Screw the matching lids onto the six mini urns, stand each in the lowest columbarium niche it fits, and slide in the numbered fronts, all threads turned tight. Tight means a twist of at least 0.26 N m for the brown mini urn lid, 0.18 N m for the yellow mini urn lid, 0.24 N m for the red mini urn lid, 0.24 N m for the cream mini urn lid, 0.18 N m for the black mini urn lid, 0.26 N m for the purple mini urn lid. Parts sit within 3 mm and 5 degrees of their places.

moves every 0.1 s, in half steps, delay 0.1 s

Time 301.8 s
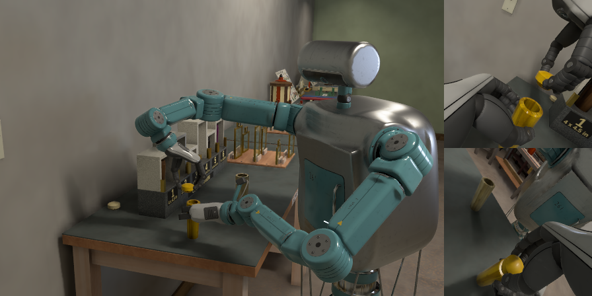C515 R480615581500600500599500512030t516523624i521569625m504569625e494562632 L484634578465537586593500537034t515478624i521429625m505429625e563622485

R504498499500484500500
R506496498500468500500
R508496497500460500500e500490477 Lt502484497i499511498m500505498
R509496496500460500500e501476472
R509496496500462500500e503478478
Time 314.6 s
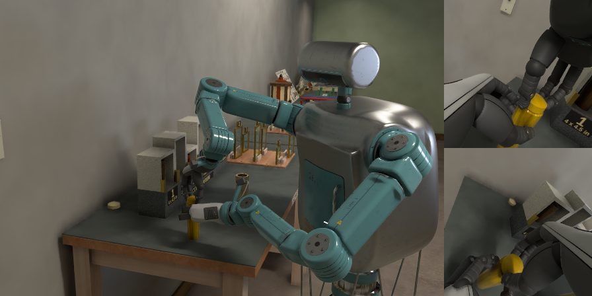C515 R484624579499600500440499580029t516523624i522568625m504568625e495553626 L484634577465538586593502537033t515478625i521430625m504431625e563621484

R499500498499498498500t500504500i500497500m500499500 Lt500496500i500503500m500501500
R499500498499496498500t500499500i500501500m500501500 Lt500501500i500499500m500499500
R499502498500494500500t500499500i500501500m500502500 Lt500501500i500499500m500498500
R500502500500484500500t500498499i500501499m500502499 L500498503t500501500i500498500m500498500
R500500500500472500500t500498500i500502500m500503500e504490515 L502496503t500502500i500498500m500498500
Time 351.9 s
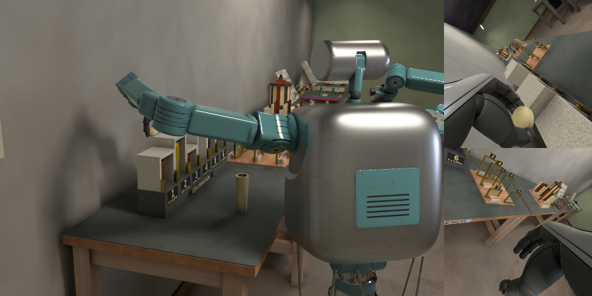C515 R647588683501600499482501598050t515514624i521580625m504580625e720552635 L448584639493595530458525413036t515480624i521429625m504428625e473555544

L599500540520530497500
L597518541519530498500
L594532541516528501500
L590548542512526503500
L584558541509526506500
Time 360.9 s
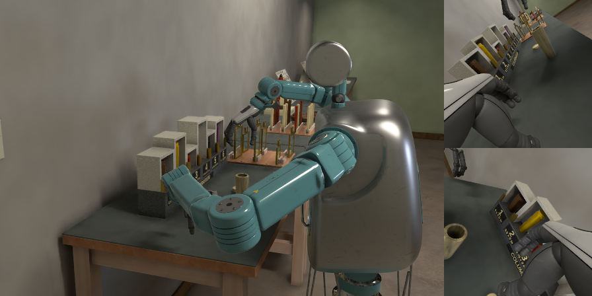C515 R523603665501600501403501475060t515510624i521584625m504585625e611565701 L484636566513596524517521404067t515494625i521412626m504412625e512596467

R499534516500460500500 L529490548515478476500
R499536516500460500500 L528490547513478475500e494508512
R499536516500460500500 L528492547513478475500
R499534516500460500500 L528492547515478476500
R498534517500460500500 L531490547515478476500
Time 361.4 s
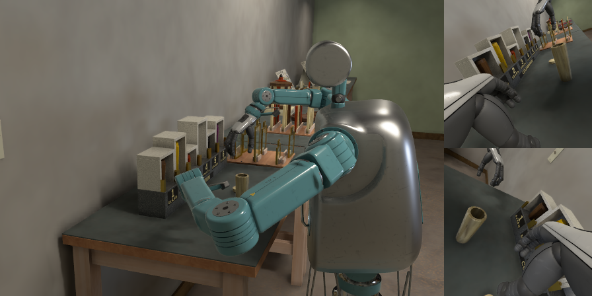C515 R522613669501600500419501442060t515510624i521584625m504585625e610567701 L492633579527588540541527413067t515494625i521412626m504412625e510599470

R498534517500460500500e477496503 L531490547513478475500
R499534516500460500500 L531492547513478475500
R499534516501460502500 L531492547513476475500
R499536516501460502500 L531490547513476475500
R498536517500460500500 L531492547513478475500
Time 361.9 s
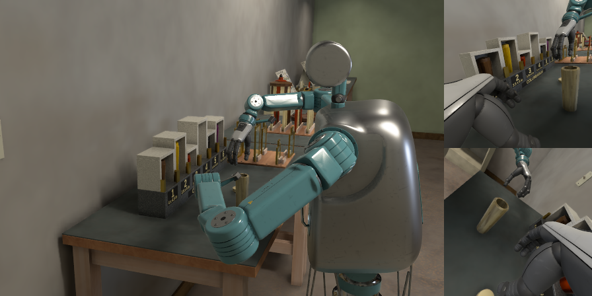C515 R522622673500600500445500417060t515510624i521584625m504585625e603568701 L501630593535575556564525427067t515494625i521412626m504412625e511608476

R498536517500460500500 L531492547513478475500
R499534516500460500500 L531492547515476476500
R499534516500460500500 L531492547515476476500
R498534517500460500500 L531492547513478475500
R498536517500460500500 L531492547513478475500
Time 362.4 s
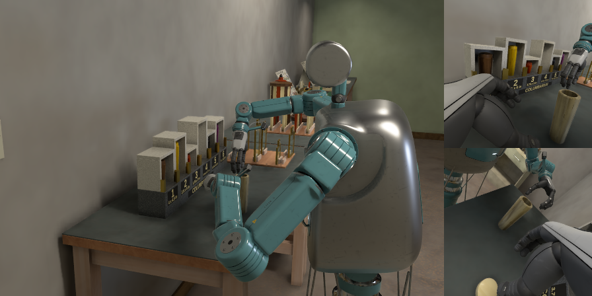C515 R522630677500600500475500403060t515510624i521584625m504585625e595570701 L508627604537560571580518443067t515494625i521412626m504412625e517622485

R499536516501462502500e458506492 L532492548515476476500
R499534516501462502500 L534492547515476476500
R499532516500462500500 L531492544513478477500
R498532514502464499500 L528494539510482480500
R499524511502474499500 L519496531508486484500
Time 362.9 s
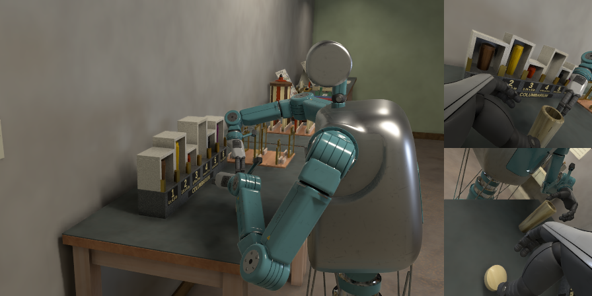C515 R521640682500600499513499401060t515510624i521584625m504585625e581574697 L517624618532541585593503463067t515494625i521412626m504412625e534640504

R499514506500484500500 L512496519506490491500
R500506503500492500500 L506498508
hold
hold
hold
R500510500501500502500t500502500i500499500m500499500 L505506514t500495500i500504500m500505500
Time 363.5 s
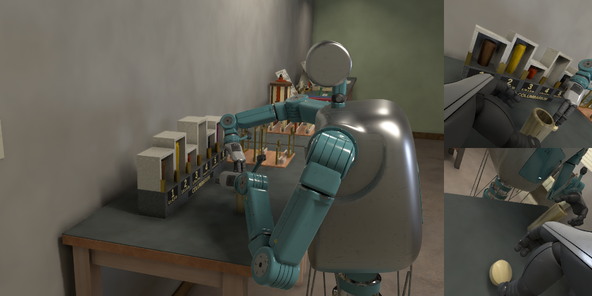C515 R521642683501600500521500402060t515510624i521584625m504585625e578575696 L518624621530538588595500468067t515494625i521412626m504412625e538642507

R502520499t500506500i500497500m500498500 L509512526e502502519
R503532500t500504500 L514520537502502499500i500504500
R500540500t500503500 L516522543t500496500
R500536500t500508500i500494500m500497500 L515520539t500499500
R500526500t500501500i500499500m500499500 L512516529t500496500i500503500m500502500
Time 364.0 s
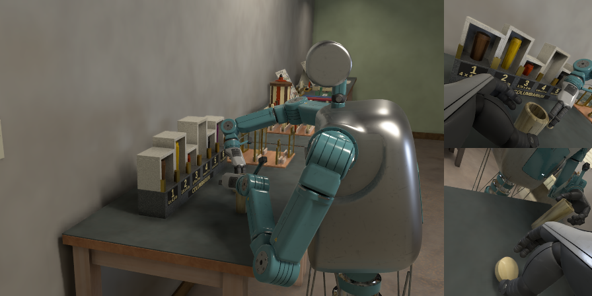C515 R521649683500600500521500402053t516514624i521581625m504583625e577578696 L521628629531537588594500467057t515489625i521417626m504417625e541644515

R500514500t500505500i500496500m500497500 L507508515t500501500i500501500m501500500
Rt499496500i500501500m500499500
Ri500501500 L500500500i500499500m500499500
hold
hold
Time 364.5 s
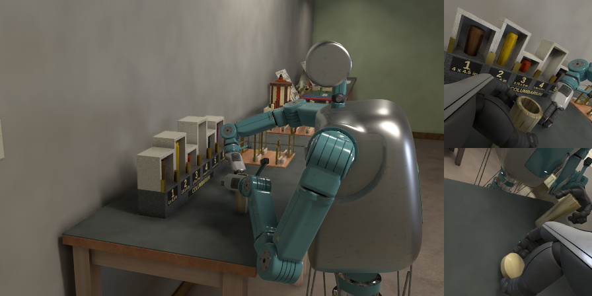C515 R521652683500600500521500402049t515516624i521579625m504580625e577579696 L522629632531537588594500467056t515489625i521418626m504417625e542644516

Rt500505500i500495500m500495500 Lt500495500i500505500m500505500
L500500500500498500500
Ri500495500m500495500 Lt500495500i500505500m500505500
Rt500504500i500495500m500495500 Lt500496500i500505500m500505500
Ri500495500m500495500 Lt500496500i500506500m500505500
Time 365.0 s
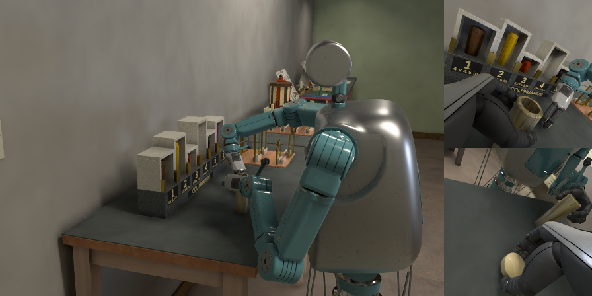C515 R521652683500600500521500402040t515519624i521574625m504574625e577579696 L522630632530537588595500468045t515484625i521424626m504423625e543644516

Rt500499500i500501500m500495500 Lt500496500i500506500m500505500
Rt500503500i500498500m500499500 Lt500501500i500501500m500505500
R500498500t501510499i500495499m500499499 Lt500497499i500503499m500501499
R500486500t501515497i500491498m500498498e501486502 Lt500490499i500506499m500502499
R500470500m500496498 L500500500500502500500t501484497i500510498m500503499
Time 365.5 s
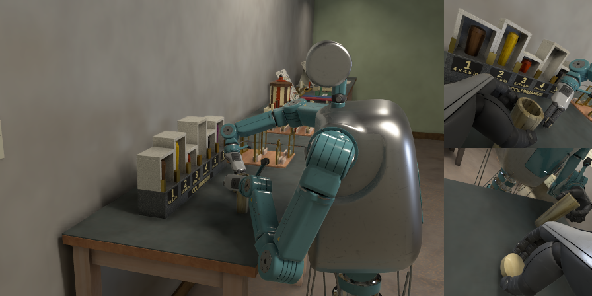C515 R521651683500600500521500402037t515520624i521572625m504573625e577578696 L522630632530537588595500468041t515483624i521427625m504427625e543644516

R498452494500492500500t501514497i499491498m500494499 Lt501483497i500511498m500505499
R496444485500482500500t501513498 Lt501483497i499512498m500506499
R493450475500472500500
R493462470500466500500
R490468467500462500500
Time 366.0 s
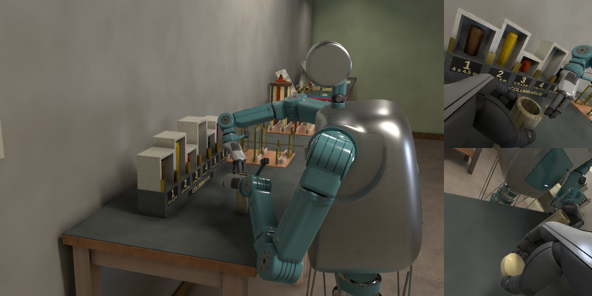C515 R520638678499600500538500408037t515520624i521572625m504572625e575573695 L522629632531537588594500467039t515482624i521427626m504427625e542644516

R492468466500460500500e468482484
R492468466500460500500t501515497i500490498e467478483
R493468468500462500500
R493470468500462500500
R492470466502460499500
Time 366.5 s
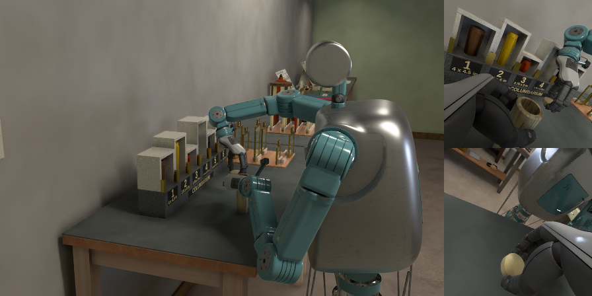C515 R518630669499600500568501427037t515520624i521572625m504572625e567569691 L522629632531537588594500467039t515482624i521427626m504427625e542644516

R490468467500460497500t501516497i499490498
R490468467499462498500 L499498498
R493470468500462500500 L499486498
R492468466500460500500e475478477 L499470496
R492468466500460500500e472472473 L504460482
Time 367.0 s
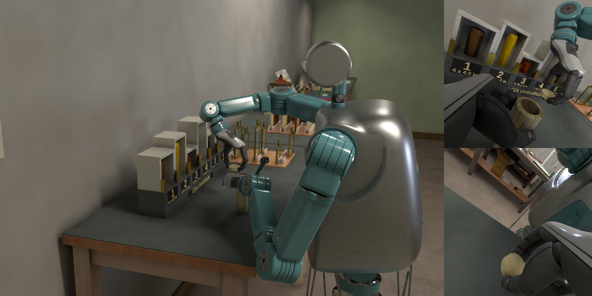C515 R516622661500600500590500456036t515521624i521572625m504572625e559565685 L522627632531537588594500467039t515482624i521428626m504427625e541644517

R492468466500462500500e474468472 L505460471
R492468466500462500500e475468471 L501482484500498500500
R493468468500462500500e478468471 L493504510
R491470469500462500500e476460465 L477518545
R491472469500462500500e480466467 L462520572
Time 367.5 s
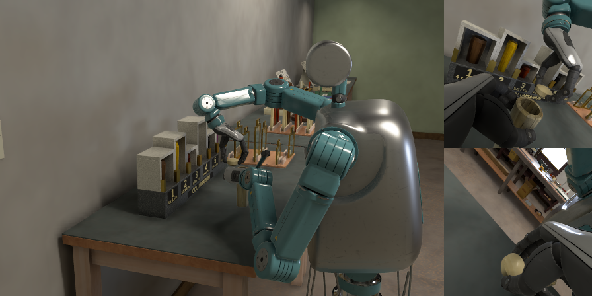C515 R514614653499600500599501487036t515521624i521572625m504572625e554558678 L521623630530537588595500468039t515482624i521428626m504427625e540643516

R493480470500466500500e481478472 L457518576
R495492476500472500500 L464516565
R497508487500484500500 L476520541
R498518494500494500500 L489522519
R500516497 L498516504
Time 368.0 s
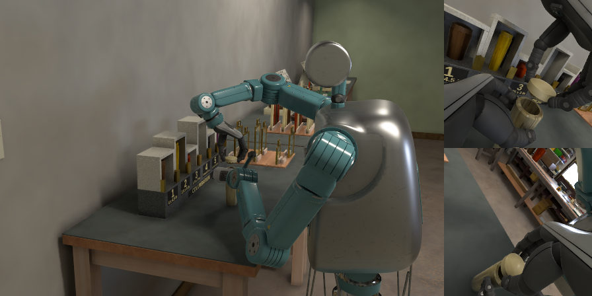C515 R513613647500600500599500511036t515521624i521572625m504572625e549554672 L513629646530537588595500467039t515482624i521428626m504427626e536640529

R500508500
L500502500500498500500
hold
hold
hold
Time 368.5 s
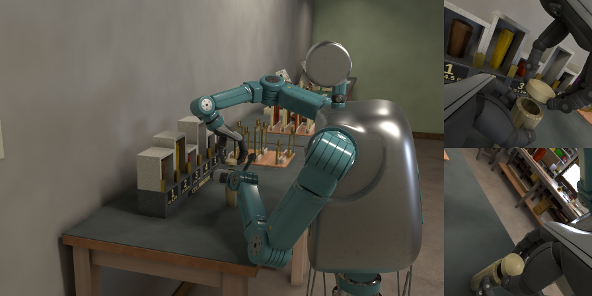C515 R513614647500600500599500511036t515521624i521572625m504572625e549554672 L513629646530537588595500468039t515482624i521427626m504427626e537640529

R500510500t502524493i499484496m500491497 Lt502475494i500517495m501508497
R502520499t503530491i499480495m501489497 Lt502469491i500521494m501511496
R502524499t503531490m501489496 L499502498497500500500t502468491
R502522499t503531490i499479494m501488496 Lt502467490i499521494m500511497
R502516499 L499502498498500501500
R500510500500502500500
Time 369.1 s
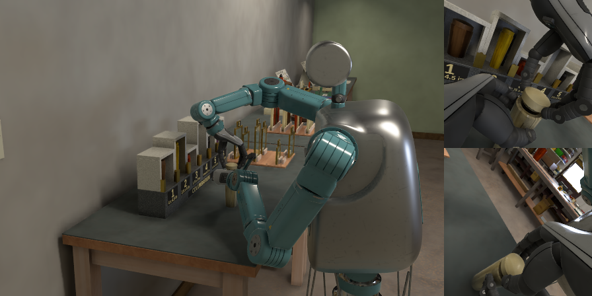C515 R513618647500600500599500511035t515521624i521571625m504572625e549557673 L513630646530538588595500468038t515481624i522428625m504428625e536640529

R500506500500522500500e502500503
R500506500500548500500
R501506502499574498500
R501506502497592500500e534508537
R503506500500600500500
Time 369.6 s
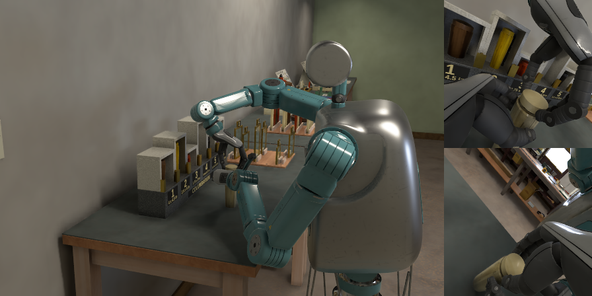C515 R513619646500600500598500480035t514521624i521571625m504572625e550558675 L512630645529538588595500468038t516481624i522428626m504428625e536640529

R503506500500602500500e555498549
R502506499499602498500
R500504500499602498500
R501504502500602500500e580496549
R501506502498602501500
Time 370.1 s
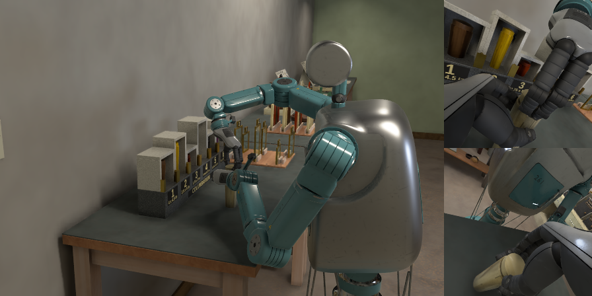C515 R514619646500600501537501407035t514521624i521571625m504572625e569558690 L512630645530538588595500468038t516481624i522428626m504428625e536640529

R502506499498602501500
R500506500500602500500
R500506500500600500500
R500506500498596501500
R500504500498586501500
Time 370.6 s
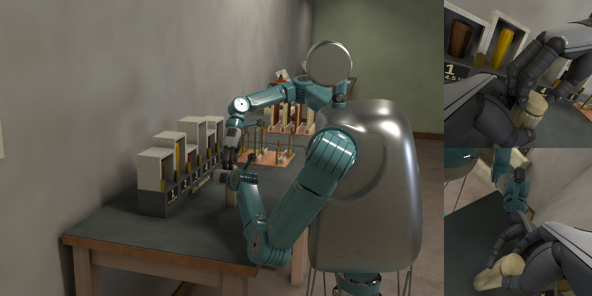C515 R514619646500600501457501410035t514521624i521571625m504572625e585556696 L513630645530538588595500468038t516481624i522428626m504428625e536639529

R500504500497576500500
R500506500499570498500e515476496
R501506502499570498500e510500503
R501506502500570500500e500524507
R500506500500576500500e485530507
